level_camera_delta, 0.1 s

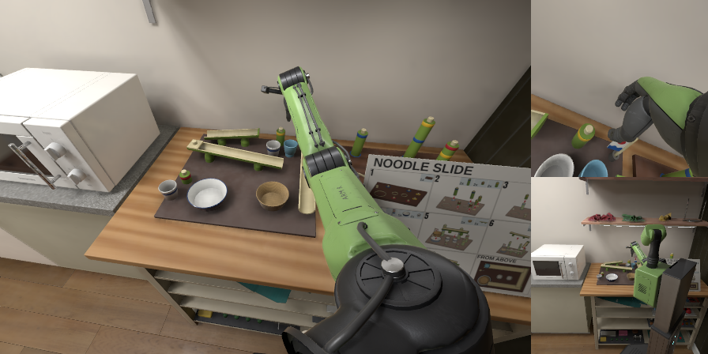R 95 417 766, 4 98 20, 26 -21 94, 48, tips 15 15 124, 24 78 125, 7 78 125, -10 40 66. Base. Head -40 45. Camera 571, 0 70 71, 100 0 0

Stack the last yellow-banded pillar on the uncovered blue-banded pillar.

R500517500500500500501t500500500i500500500m500500500r500500500 B500500500
